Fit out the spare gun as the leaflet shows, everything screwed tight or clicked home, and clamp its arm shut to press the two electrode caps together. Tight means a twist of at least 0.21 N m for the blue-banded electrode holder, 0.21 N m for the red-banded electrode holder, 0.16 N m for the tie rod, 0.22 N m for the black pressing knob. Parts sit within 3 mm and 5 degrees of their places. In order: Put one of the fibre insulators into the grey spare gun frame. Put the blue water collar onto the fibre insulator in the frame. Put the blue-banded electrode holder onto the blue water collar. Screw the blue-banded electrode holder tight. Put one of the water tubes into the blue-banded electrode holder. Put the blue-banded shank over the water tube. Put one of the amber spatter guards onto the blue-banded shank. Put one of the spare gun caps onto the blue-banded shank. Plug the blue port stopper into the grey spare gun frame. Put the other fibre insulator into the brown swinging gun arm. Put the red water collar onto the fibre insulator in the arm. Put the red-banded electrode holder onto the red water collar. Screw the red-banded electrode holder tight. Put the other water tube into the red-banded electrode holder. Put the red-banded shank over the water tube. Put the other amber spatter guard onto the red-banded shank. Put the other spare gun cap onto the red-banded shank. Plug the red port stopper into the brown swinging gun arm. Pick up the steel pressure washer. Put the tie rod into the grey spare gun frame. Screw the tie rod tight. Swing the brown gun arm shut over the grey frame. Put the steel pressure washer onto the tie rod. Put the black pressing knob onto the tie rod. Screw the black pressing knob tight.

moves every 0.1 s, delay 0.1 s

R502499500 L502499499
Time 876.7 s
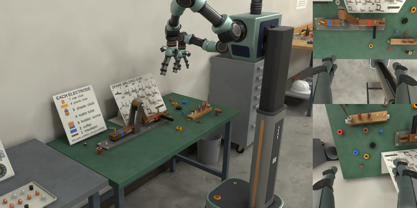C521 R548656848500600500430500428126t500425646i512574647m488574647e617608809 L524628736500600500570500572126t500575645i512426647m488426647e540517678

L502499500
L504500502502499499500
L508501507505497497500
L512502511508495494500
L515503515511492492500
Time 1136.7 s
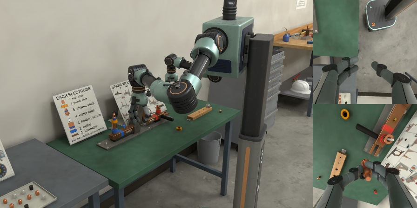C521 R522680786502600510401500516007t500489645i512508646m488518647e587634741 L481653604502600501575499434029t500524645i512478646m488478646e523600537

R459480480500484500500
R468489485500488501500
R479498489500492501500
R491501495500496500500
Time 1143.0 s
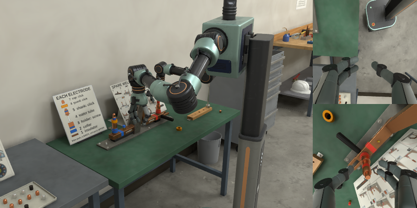C521 R505692778494599510400494494054t500465645i512538646m488535647e578634733 L481653604502600501575499434029t500524645i512478646m488478646e523599537

hold
hold
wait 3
R501497499
R502487499
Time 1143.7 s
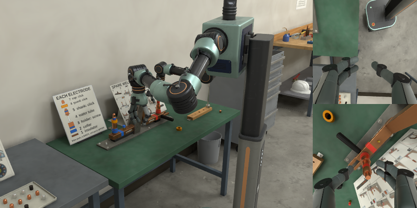C521 R505692778494599510400494494052t500465645i512534647m488534647e578634733 L481653604502600501575499434029t500524645i512478646m488478646e523599537

R505476497
R512474490499500499500
R519478481
R526489473498500499500
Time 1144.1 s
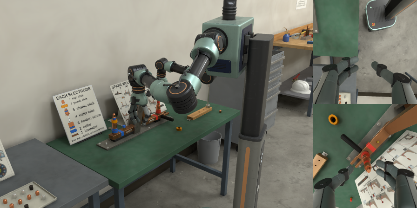C521 R508683774494599509400495494052t500465645i512534647m488534647e582637731 L481653604502600501575499434029t500524645i512478646m488478646e523599537

R532500468497500498500
R533512468496500497500
R531521469
R527530473497500498500
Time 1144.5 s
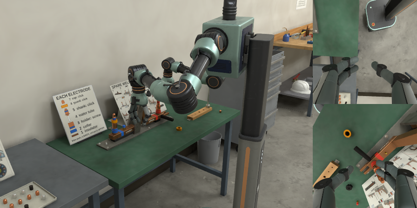C521 R520685761497600505400497494052t500465645i512534647m488534647e594642722 L481653604502600501575499434029t500524645i512478646m488478646e523599537

R524535477
R522539478498500499500
R522540478498500499500
R522539479498500499500
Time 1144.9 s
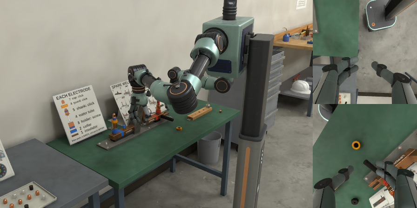C521 R530700751499600502400499494052t500465645i512534647m488534647e603644713 L481653604502600501575499434029t500524645i512478646m488478646e523600537

R521537481498500499500
R515532486
R508524493
R504514497
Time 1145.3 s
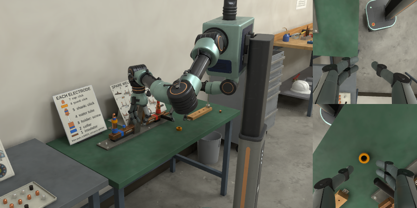C521 R537715744500600500400500494052t500465645i512534647m488534647e608645709 L481653604502600501575499434029t500524645i512478646m488478646e523600537

hold
hold
hold
R501508500
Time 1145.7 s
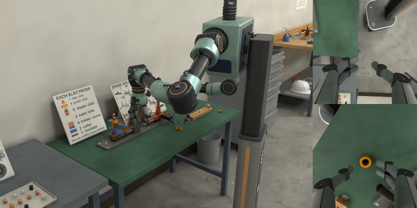C521 R537718743500600500400500494052t500465645i512534647m488534647e608645708 L481653604502600501575499434029t500524645i512478646m488478646e523600537

R501516501
R501518501
R501515501500500500500
R501513500
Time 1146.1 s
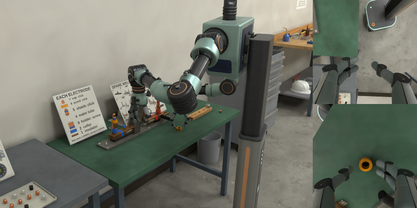C521 R537725743500600500400500494052t500465645i512534647m488534647e606645709 L481653604502600501575499434029t500524645i512478646m488478646e523600537

R501509500
R501505500
hold
hold
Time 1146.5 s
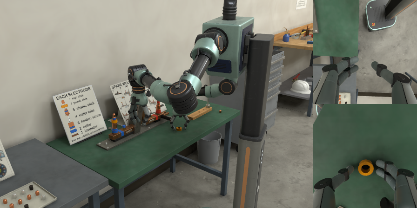C521 R537727743500600500400500494052t500465645i512534647m488534647e605645710 L481653604502600501575499434029t500524645i512478646m488478646e523600537

hold
Rt500505500i500495500m500495500
hold
Ri500495500m500495500
Rt500505500i500495500m500494500
Rt500505500i500495500m500494500
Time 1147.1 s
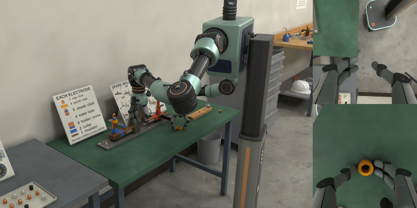C521 R537727743500600500400500494042t500470645i512529647m488529647e605645710 L481653604502600501575499434029t500524645i512478646m488478646e523600537

Rt500505500i500495500m500494500
Rt500505500i500495500m500494500
Rt500505500i500495500m500494500
Rt500505500i500495500m500494500
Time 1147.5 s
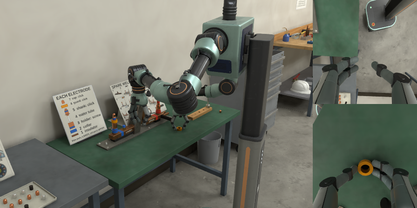C521 R538727743500600500400500494029t500476646i512523647m488523647e605645710 L481653604502600501575499434029t500524645i512478646m488478646e523600537

Rt500499500i500495500m500499500
Rt500503499i500498499m500497499
Rt500509497i500495498m500493497
Rt500515495i500492497m500490496
Rt500513496i500493498m500491497
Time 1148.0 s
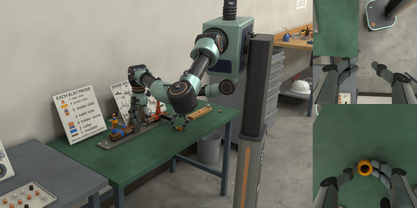C521 R538727743500600500400500494028t500477645i512521646m488521647e605645710 L481653604502600501575499434029t500524645i512478646m488478646e523600537

R501495500i500492498
R500487501m500490497
R499480503
R496475505t500512496
